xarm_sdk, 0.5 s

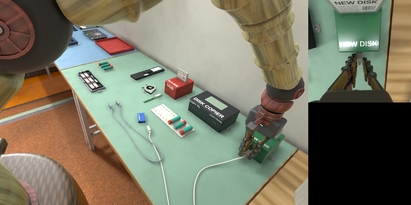R 733 90 51, 0 0 -100, 34 -94 0, 15. Base. Camera 277 -204 578, 25 75 -61, 96 -29 3
arm.set_servo_cartesian([732.9, 90.0, 51.3, -179.8, 0.2, 20.1])
arm.set_gripper_position(94)
base.move(0.0, 0.0, 0.0)

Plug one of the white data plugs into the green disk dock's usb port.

arm.set_servo_cartesian([744.7, 93.3, 53.6, -179.7, -0.7, 20.1])
arm.set_gripper_position(51)
base.move(0.1, -0.1, 0.0)
